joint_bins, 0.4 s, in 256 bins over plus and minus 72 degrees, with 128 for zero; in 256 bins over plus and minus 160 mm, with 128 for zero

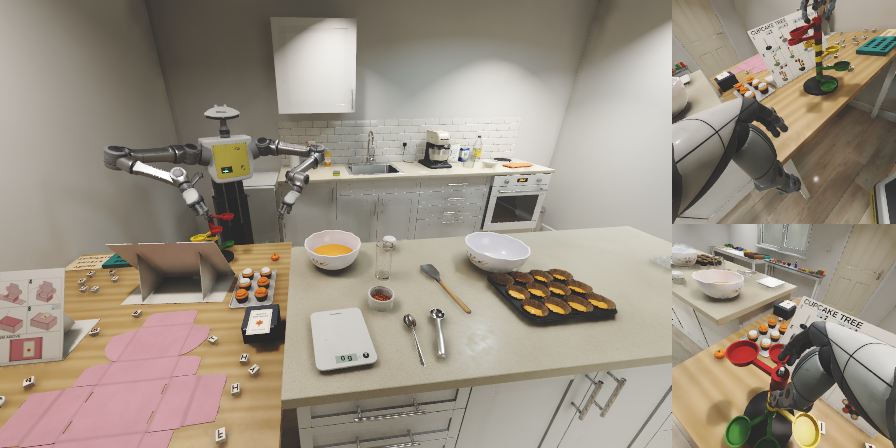R joints 67 87 -84 130 38 -41 105, 611 -279 258, 10 40 -91, 98 -20 2, 50, tips 13 17 134, 26 83 136, 7 85 135, -11 45 67. L joints 64 63 -76 114 88 -36 16, 586 131 153, -24 -20 -95, -64 77 0, 73, tips 11 -6 134, 26 -95 135, 7 -95 135, -11 -43 71. Torso joints 772. Base. Camera 2029 -486 779, -75 51 -41, 57 82 -1

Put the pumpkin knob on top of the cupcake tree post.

128 128 128 128 128 128 128 194 127 120 128 128 136 128 128 137 128 128 127 129 128 128 128 128 128 128 128 181 128 128 128 128 128 128 128 128 128 128 128 128 128 128 128 128
